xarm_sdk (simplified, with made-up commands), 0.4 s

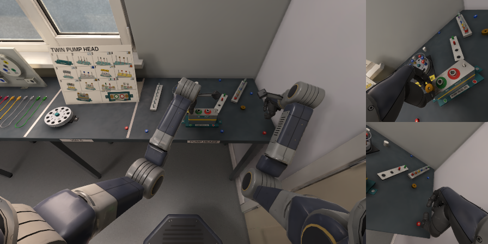R 549 -363 128, -1 1 -100, 97 -24 -1, 5, tips 17 32 107, 18 62 108, 6 43 74, -9 40 66, -21 39 59. L 602 -36 100, -1 0 -100, -100 5 1, 15, tips 20 -31 124, 24 -64 125, 5 -58 124, -10 -43 56, -22 -42 51. Base. Head 0 52. Camera 109 0 635, 61 0 -79, 0 -100 0
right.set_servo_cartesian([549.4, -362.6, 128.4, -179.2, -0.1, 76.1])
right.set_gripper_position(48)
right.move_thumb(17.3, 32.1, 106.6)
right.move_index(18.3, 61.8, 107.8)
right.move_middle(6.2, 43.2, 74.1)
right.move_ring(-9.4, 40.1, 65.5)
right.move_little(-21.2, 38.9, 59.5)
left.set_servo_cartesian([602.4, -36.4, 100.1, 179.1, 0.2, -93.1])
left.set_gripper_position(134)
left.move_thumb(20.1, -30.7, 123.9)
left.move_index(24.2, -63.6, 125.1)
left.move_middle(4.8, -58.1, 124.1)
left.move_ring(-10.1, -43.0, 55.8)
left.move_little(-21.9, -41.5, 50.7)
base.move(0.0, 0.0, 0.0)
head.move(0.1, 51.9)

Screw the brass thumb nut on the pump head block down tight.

right.set_servo_cartesian([549.6, -362.8, 128.2, -179.2, -0.2, 76.1])
right.set_gripper_position(42)
right.move_thumb(17.4, 32.6, 105.7)
right.move_index(18.2, 61.8, 107.9)
right.move_middle(6.1, 43.2, 74.3)
right.move_little(-21.0, 38.9, 59.6)
left.set_servo_cartesian([601.7, -41.5, 100.3, 179.5, 0.0, -104.4])
left.set_gripper_position(5)
left.move_thumb(15.2, -62.7, 109.9)
left.move_index(21.4, -46.1, 118.8)
left.move_middle(5.3, -46.6, 118.3)
left.move_ring(-10.4, -42.5, 56.0)
left.move_little(-21.1, -40.7, 51.4)
base.move(0.1, 0.0, 0.0)
